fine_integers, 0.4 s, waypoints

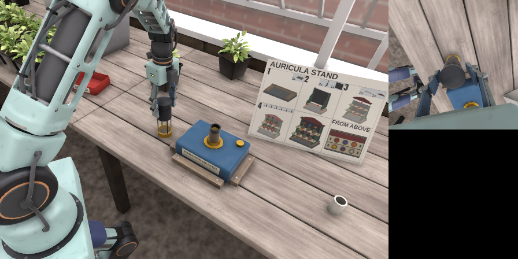R 420 338 131, -1 1 -100, 91 43 0, 74. Base. Camera 176 -346 697, 35 64 -68, 90 -44 5
41950,33801,13149,-16781,-26421,-54,7410,0,0,0

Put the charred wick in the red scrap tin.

41971,33833,17732,-16685,-26511,13,7408,3,-24,0
